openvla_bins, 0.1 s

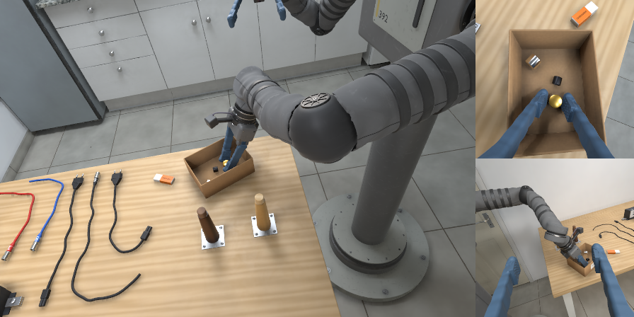R 50 -379 845, -4 90 -44, -98 5 20, 124. L -30 12 908, -28 74 62, -32 -68 66, 25. Camera 699, -15 -65 -74

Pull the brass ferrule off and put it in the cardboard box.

128 128 128 128 128 128 255 128 128 128 128 128 128 65
